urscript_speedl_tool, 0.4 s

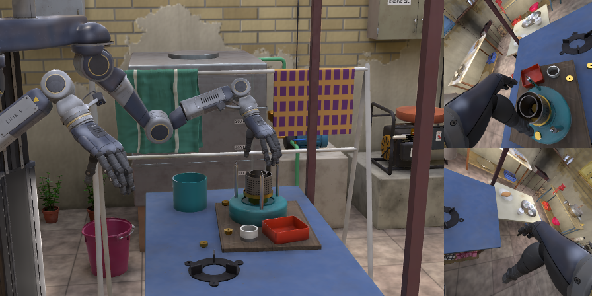R -253 403 1226, 0 100 0, 88 0 -48, 96, tips 15 -12 123, 21 106 124, 4 106 125, -13 107 122, -28 104 102. L 114 517 1819, 0 100 0, -59 0 81, 96, tips 15 14 123, 21 -107 124, 4 -107 125, -12 -108 121, -28 -105 101. Base. Camera 735, 0 26 97, 100 1 0

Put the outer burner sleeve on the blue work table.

speedl(in_tool([0.000, 0.000, 0.000, 0.00, 0.00, 0.00]), a=5) # right
rq_move(0) # right
set_thumb([0.000, 0.000, 0.000]) # right
set_index([0.000, 0.000, 0.000]) # right
set_middle([0.000, 0.000, 0.000]) # right
set_ring([0.000, 0.000, 0.000]) # right
set_little([0.000, 0.000, 0.000]) # right
speedl(in_tool([-0.002, 0.000, 0.087, -0.01, -0.02, 0.00]), a=5) # left
rq_move(0) # left
set_thumb([-0.001, -0.011, 0.004]) # left
set_index([-0.001, 0.007, 0.002]) # left
set_middle([-0.001, 0.002, 0.000]) # left
set_ring([0.000, 0.009, 0.003]) # left
set_little([-0.001, 0.005, 0.004]) # left
set_base([0.000, 0.000, 0.000])
